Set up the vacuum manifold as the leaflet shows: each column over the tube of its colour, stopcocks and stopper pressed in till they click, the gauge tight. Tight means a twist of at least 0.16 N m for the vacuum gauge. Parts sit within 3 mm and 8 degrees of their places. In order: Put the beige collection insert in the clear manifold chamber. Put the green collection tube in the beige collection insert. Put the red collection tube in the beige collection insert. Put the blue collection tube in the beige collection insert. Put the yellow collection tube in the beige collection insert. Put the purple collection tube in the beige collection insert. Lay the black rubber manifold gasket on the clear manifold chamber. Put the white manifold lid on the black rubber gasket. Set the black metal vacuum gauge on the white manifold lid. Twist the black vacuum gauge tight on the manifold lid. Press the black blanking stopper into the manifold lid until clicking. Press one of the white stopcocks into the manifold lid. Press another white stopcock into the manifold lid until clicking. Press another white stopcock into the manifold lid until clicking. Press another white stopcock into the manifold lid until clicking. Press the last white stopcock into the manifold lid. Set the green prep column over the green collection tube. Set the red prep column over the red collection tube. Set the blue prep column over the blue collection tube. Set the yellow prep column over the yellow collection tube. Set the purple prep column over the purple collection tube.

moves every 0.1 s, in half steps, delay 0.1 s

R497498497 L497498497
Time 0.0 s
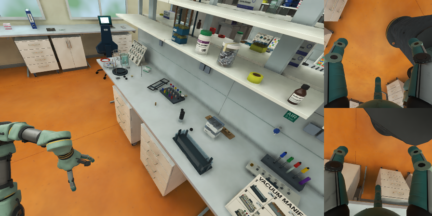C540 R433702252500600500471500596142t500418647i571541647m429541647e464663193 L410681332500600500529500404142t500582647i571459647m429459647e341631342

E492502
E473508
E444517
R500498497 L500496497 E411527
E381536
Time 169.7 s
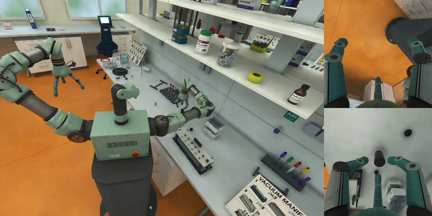C540 R563702502502600502597497524052t500466646i529517646m471517647e591653436 L367632436500600499598500518142t500582647i571459647m429459647e349583367

B507503500
B515507500
B525512500
B533515500
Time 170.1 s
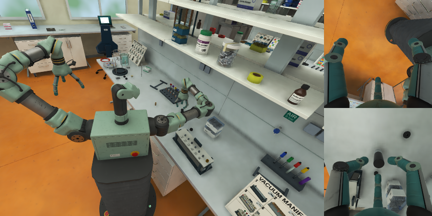C540 R561702505502600502597498524052t500466646i529517646m471517647e587653442 L366631438499600500598501518142t500582647i571459647m429459647e345583373

B540518500
B546521500
B550523500
B553525500
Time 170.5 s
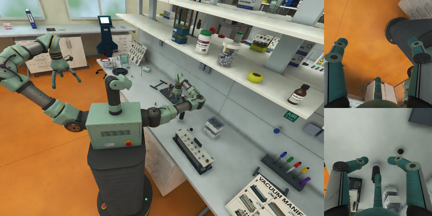C540 R548703524502600502597497524052t500466646i529517646m471517647e575653459 L352632458500600499598500518142t500582647i571459647m429459647e334583390

B554525500
B554525500
B553524500
B550523500
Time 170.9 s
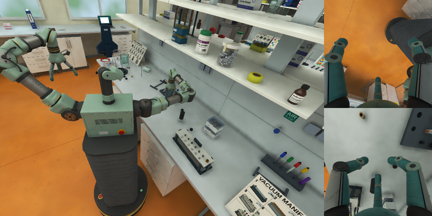C540 R534703544502600502597497524052t500466646i529517646m471517647e561653479 L338632478500600500598500518142t500582647i571459647m429459647e319583410

B545521500
B539518500
B532515500
B524511500
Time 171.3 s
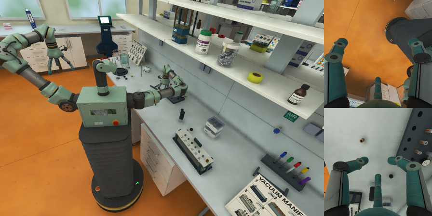C540 R523703560502600502597497524052t500466646i529517646m471517647e551653494 L327632494500600499598500518142t500582647i571459647m429459647e309583425

B515507500
B507503500
B508502500
B517503500
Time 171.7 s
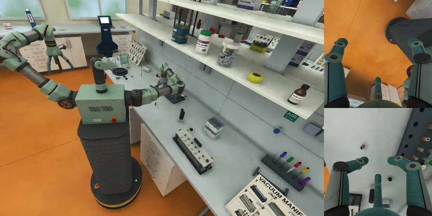C540 R520702563502600502597497524052t500466646i529517646m471517647e548653498 L324631497500600500598500518142t500582647i571459647m429459647e306583429

B529505500
B539506500
B545508500
B547508500
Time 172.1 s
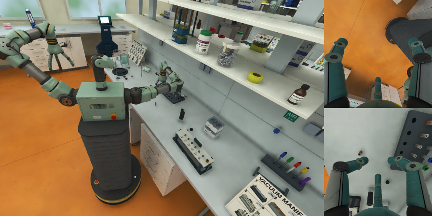C540 R515703578502600502597498524052t500466646i529517646m471517647e542653514 L320632512500600500598500518142t500582647i571459647m429459647e301583445

B544508501
B536506501
B525504500
B513502500
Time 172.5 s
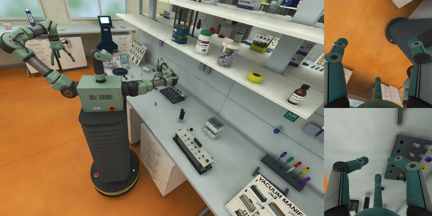C540 R509703594503600501597497524052t500466646i529517646m471517647e538653527 L313632528500600499598500518142t500582647i571459647m429459647e295583458

hold
hold
hold
hold
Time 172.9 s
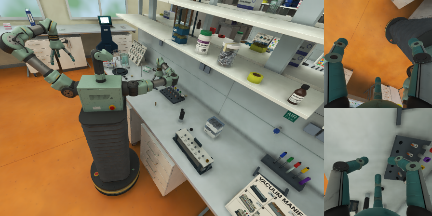C540 R510702593502600502597497524052t500466646i529517646m471517647e537653528 L314631526500600500598500518142t500582647i571459647m429459647e295583459

hold
hold
hold
hold
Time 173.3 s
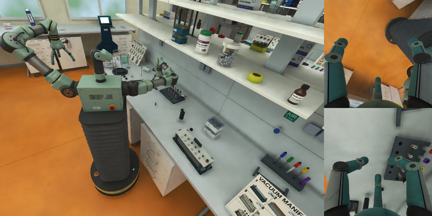C540 R509703594502600501597497524052t500466646i529517646m471517647e537653529 L313632528500600499598500518142t500582647i571459647m429459647e295583460

R515500492500504500500
R535506494501508499500 L498498496
R570518493501516499500
R601524491503524500500
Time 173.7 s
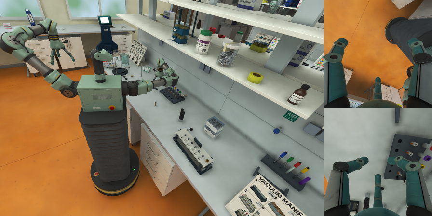C540 R515704593503600502598497520052t500466646i529517646m471517647e538653527 L313632527500600500598500518142t500582647i571459647m429459647e295583460

R631532488504530498500
R648536484504534498500
R655538482505536497500
R656536480505536497500
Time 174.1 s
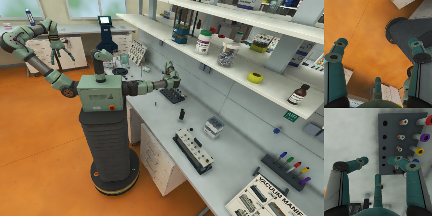C540 R540711591503600503600497500052t500466646i529517646m471517647e542655519 L314632527500600500598500518142t500582647i571459647m429459647e295583460

R655536482505536497500
R653536483505536497500
R645534487504534498500
R631530488504530498500
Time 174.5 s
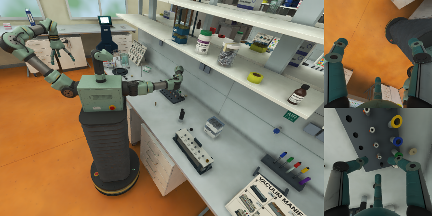C540 R567718589505600505597496478052t500466646i529517646m471517647e542657519 L314632527500600500598500518142t500582647i571459647m429459647e295583460

R601522488504522498500
R567514490503516497500
R532506494
hold
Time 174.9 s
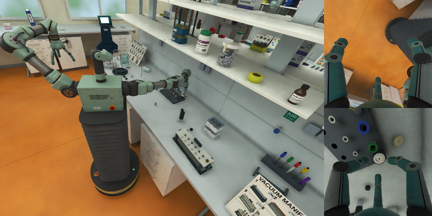C540 R582722588506600505594496467052t500466646i529517646m471517647e538659526 L314632528500600500598500518142t500582647i571459647m429459647e295583460

R501496499
R499496499501500499500
hold
R497496497
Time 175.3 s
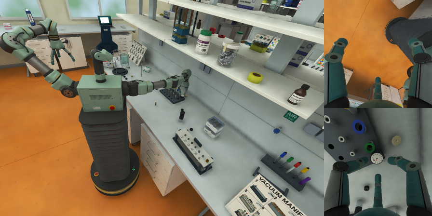C540 R582722588507600506594496467052t500466646i529517646m471517647e538659526 L314632527500600500598500518142t500582647i571459647m429459647e295583460

hold
hold
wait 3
R497494497
hold
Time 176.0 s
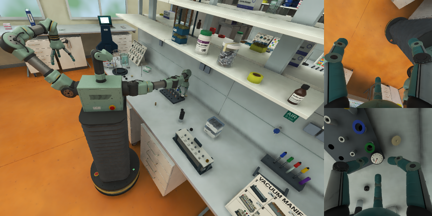C540 R582722588507600506594496467052t500466646i529517646m471517647e539659526 L314632527500600500598500518142t500582647i571459647m429459647e295583460

hold
R497496497
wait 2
R496514499
R496532499
R496546499
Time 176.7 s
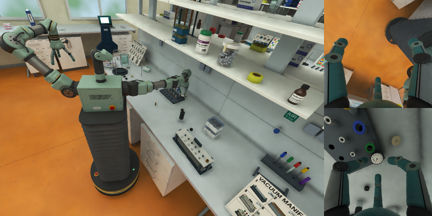C540 R582723588507600506594496467052t500466646i529517646m471517647e538660526 L314632527500600500598500518142t500582647i571459647m429459647e295583460

R497548497
R497544497t500503499i496497499m505497499
R497540497t500502500i499499500m501499500
R497528497t500503499i496497499m504497499
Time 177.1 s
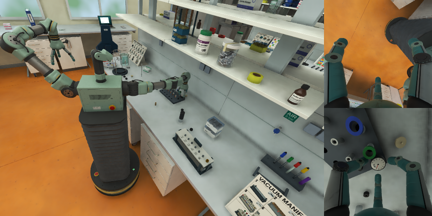C540 R582732588507600506594496467048t500467646i528516646m472516646e537663528 L314632528500600500598500518142t500582647i571459647m429459647e295583460

R498518496t500500501i501500501m499500501
hold
hold
R497498497m499501500
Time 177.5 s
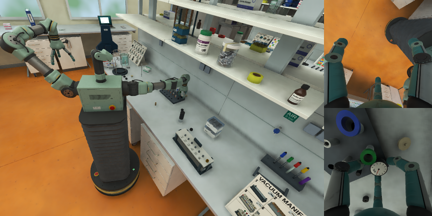C540 R582736588507600506594496467048t500468647i528516647m472516647e537665528 L314632527500600500598500518142t500582647i571459647m429459647e295583460

Rt500505500i496498500m505498500
Rt500506500i495497500m506497500
Rt500506500i495497500
Rt500502499i497499499m503498499
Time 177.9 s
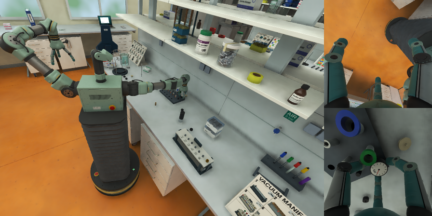C540 R582736588507600506594496467039t500473647i525514647m476514647e537665528 L314632527500600500598500518142t500582647i571459647m429459647e295583460

Rt500504498i493497497m507496497
Rt500508497i488494495m512493495
Rt500509497i488494495m513493494
hold
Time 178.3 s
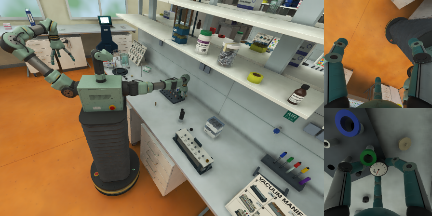C540 R582736588507600506594496467037t500475646i524513646m477513647e537665528 L314632527500600500598500518142t500582647i571459647m429459647e295583460

hold
R497480497m512494495
R498464496
R498446496
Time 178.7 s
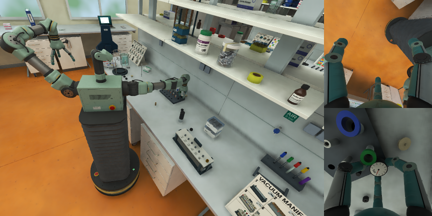C540 R582734588507600506594496467036t500475646i524513646m477513646e537664528 L314632528500600500598500518142t500582647i571459647m429459647e295583460

R499440489
R504444466500504500500
R510454437500506500500
R518464404500510500500
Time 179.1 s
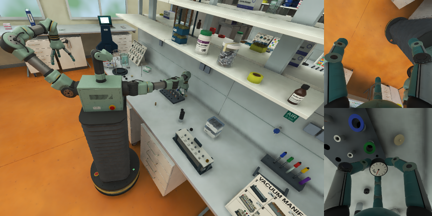C540 R583725584507600506594495465036t500475646i524513646m477513646e541659520 L314632528500600500598500518142t500582647i571459647m429459647e295583460

R523468384500512500500
R524470370500514500500
R525470362500514503500
R526472355500514503500e520478371
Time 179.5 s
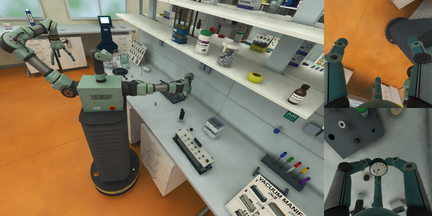C540 R587720562508600505591495458036t500475646i524513646m477513646e548654498 L314632527500600500598500518142t500582647i571459647m429459647e295583460

R526472352499514501500
R528474351500516500500
R529474349500516500500
R530474348500516500500e489478389
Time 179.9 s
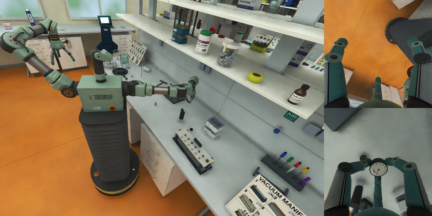C540 R593716536508600505586495450036t500475646i524513646m477513646e549650475 L314632527500600500598500518142t500582647i571459647m429459647e295583460

R529474349499514501500e482480396
R529474349499516501500e480486405
R529474352499516501500e476484412
R527474361500514500500e474488418
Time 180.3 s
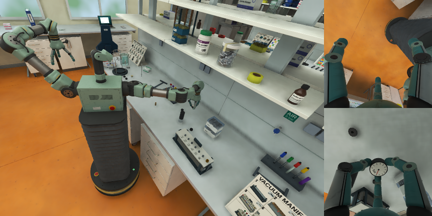C540 R598712510508600504581496442036t500475646i524513646m477513646e546647457 L314632527500600500598500518142t500582647i571459647m429459647e295583460

R523476374500512500500
R517482403500510500500
R511488433
R505492464
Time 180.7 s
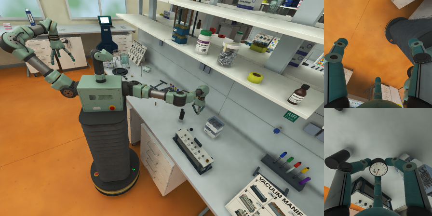C540 R602709492508600503577496437036t500475646i524513646m477513646e542645447 L314632527500600500598500518142t500582647i571459647m429459647e295583460

R502494486
hold
hold
hold
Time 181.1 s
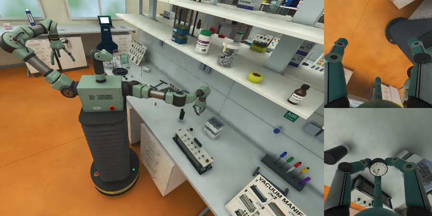C540 R602709490508600503577496437036t500475646i524513646m477513646e542644446 L314632527500600500598500518142t500582647i571459647m429459647e295583460

B500500499
B496501489
B491502475
B487502465
B489502469
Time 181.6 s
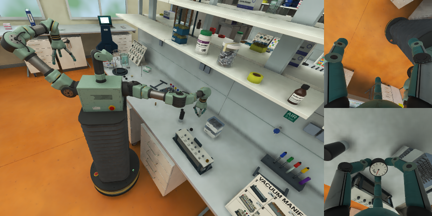C540 R603709479508600502574495433036t500475646i524513646m477513646e540644435 L317632530500600499599500513142t500582647i571459647m429459647e295583464

B493501482
B493503485
B488506475
B484508465
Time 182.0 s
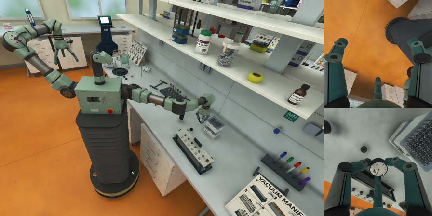C540 R604709462508600502570496429036t500475646i524513646m477513646e537644422 L321631531500600500600500507142t500582647i571459647m429459647e294583467

B486507469
B491504483
B495500486
B494495476
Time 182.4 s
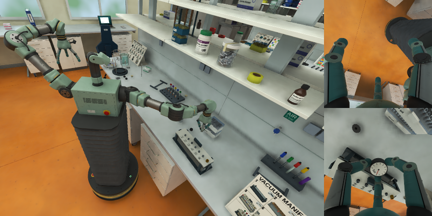C540 R601708441509600502564496424036t500475646i524513646m477513646e533644409 L323631530500600500600500500142t500582647i571459647m429459647e294583470

Rm512495495 B492493465
B493494468
B496497482
hold
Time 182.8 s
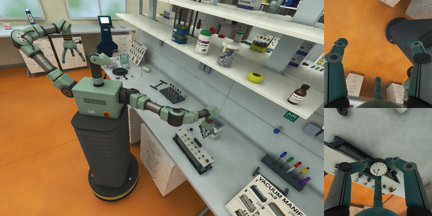C540 R603709423508600501558496418036t500475646i524513646m477513646e532644396 L335632536499600499600501491142t500582647i571459647m429459647e298583476

hold
hold
hold
hold
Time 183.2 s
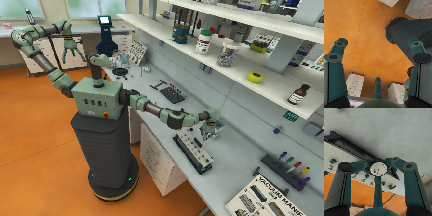C540 R601708422509600501557496418036t500475646i524513646m477513646e531644396 L333632535500600500600500491142t500582647i571459647m429459647e298583476

hold
hold
hold
hold
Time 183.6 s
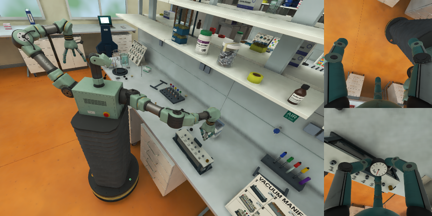C540 R602709422508600501557496418036t500475646i524513646m477513646e532644396 L334631536500600500600500491142t500582647i571459647m429459647e298583476

hold
hold
R497496488500502500500
R497494470
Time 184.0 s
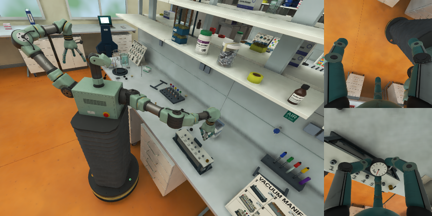C540 R602709422508600501557496418036t500475646i524513646m477513646e532644396 L334632536500600500600500491142t500582647i571459647m429459647e298583476

R494488439500506500500
R492482412500510500500
R489478386500514500500e470492470
R489476370501514498500e472494471
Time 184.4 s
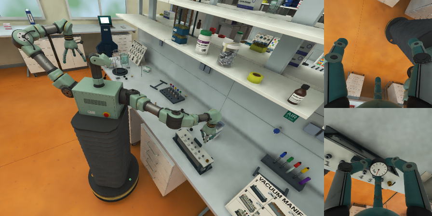C540 R601707411508600500554496416036t500475646i524513646m477513646e528643392 L334632536500600500600500491142t500582647i571459647m429459647e298583476

R489478366501514498500e475500474
R489482370500514500500
R491492391500512500500
R493504419498510499500
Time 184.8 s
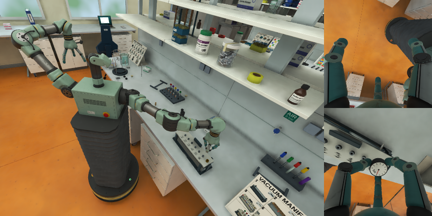C540 R600704388509600500546496411036t500475646i524513646m477513646e525642389 L334632535500600500600500491142t500582647i571459647m429459647e298583476

R494516453
R497520479
R498514495
R498506499
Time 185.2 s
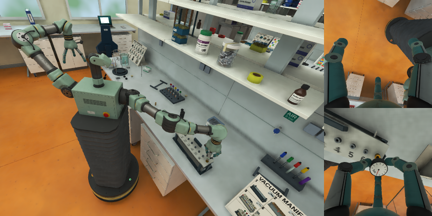C540 R599707380509600499543496410036t500475646i524513646m477513646e524645388 L334632535500600500600500491142t500582647i571459647m429459647e298583476

hold
hold
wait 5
R499502502503500499500
R501506503504500500500
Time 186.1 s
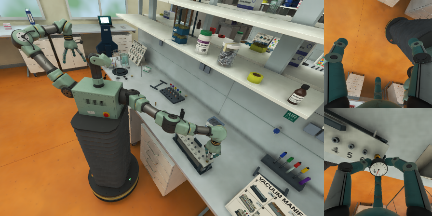C540 R599708380509600499543495410036t500475646i524513646m477513646e524645388 L334632535500600500600500491142t500582647i571459647m429459647e298583476

R501512503
R501514503
R500518500
R498518499
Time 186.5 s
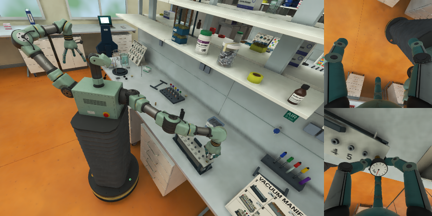C540 R600710380509600501543497410036t500475646i524513646m477513646e525647389 L334632535500600500600500491142t500582647i571459647m429459647e298583476

R496516498
R497510501
R497504501
hold
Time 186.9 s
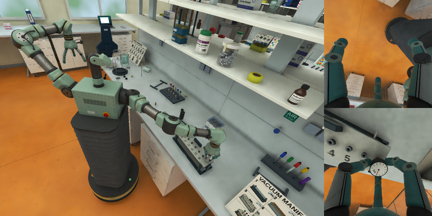C540 R600714380509600501543497410036t500475646i524513646m477514646e525649389 L334632535500600500600500491142t500582647i571459647m429459647e298583476

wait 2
Rt500506498i491496497m509495497
Rt500502499i497499499m503498499
Rt500499500i501500500m499500500
Rt500498500i502501500m498501500
Rt500497500i503501500m498501500
Rt500496500i503502500m497502500
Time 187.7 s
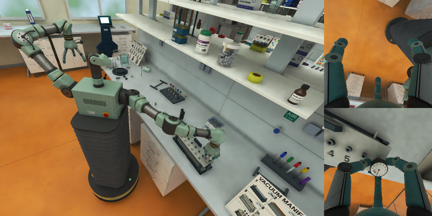C540 R600714380509600501543497410041t500473646i525514646m475515647e525649389 L334632535500600500600500491142t500582647i571459647m429459647e298583476

Ri502501500
hold
Rt500498500
R499496497500500504500
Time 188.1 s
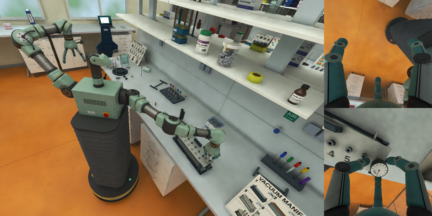C540 R600714380509600501543497410047t500469646i528516646m472517647e525649389 L334632535500600500600500491142t500582647i571459647m429459647e298583476

R499496497499500511500
R501494498498500514500t500499500i501501500
R500494500498500513500
R500494500498500508500
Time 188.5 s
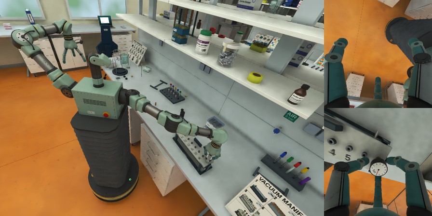C540 R600713380502600500543500410049t500468646i528516646m472517647e530649394 L334632535500600500600500491142t500582647i571459647m429459647e298583476

hold
hold
Rt500503500i497498500m504497500
R496498498t500504500i496498500
